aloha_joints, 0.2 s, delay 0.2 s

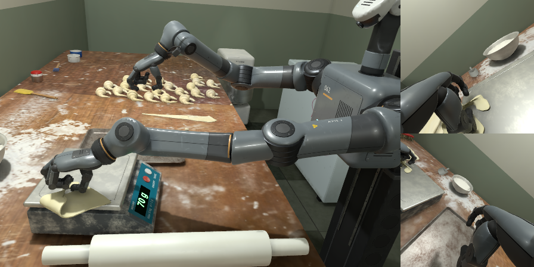R joints 60 48 -29 87 50 -87 32, 709 -242 242, 0 0 -100, 100 3 0, 27, tips 17 16 108, 27 76 109, 6 44 75, -13 40 67. L joints 76 16 -55 23 30 -37 48, 888 173 122, 34 5 -94, -93 -13 -34, 15, tips 17 -23 107, 26 -67 109, 6 -44 75, -13 -40 66. Torso joints 625. Camera 656 805 590, -13 -89 -44, -99 11 7
[1.334, 0.281, -0.960, 0.397, 0.529, -0.647, 0.834, 0.16, 0.017, -0.023, 0.107, 0.026, -0.067, 0.109, 0.006, -0.044, 0.075, -0.013, -0.040, 0.066, 1.040, 0.832, -0.500, 1.526, 0.865, -1.524, 0.557, 0.28, 0.017, 0.016, 0.108, 0.027, 0.076, 0.109, 0.006, 0.044, 0.075, -0.013, 0.040, 0.067, 0.625]

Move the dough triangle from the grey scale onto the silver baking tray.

[1.364, 0.242, -0.997, 0.306, 0.583, -0.606, 0.812, 0.15, 0.017, -0.024, 0.108, 0.026, -0.068, 0.109, 0.006, -0.044, 0.074, -0.013, -0.040, 0.067, 1.040, 0.831, -0.500, 1.523, 0.866, -1.523, 0.556, 0.28, 0.017, 0.016, 0.107, 0.027, 0.076, 0.109, 0.006, 0.044, 0.074, -0.013, 0.040, 0.067, 0.625]
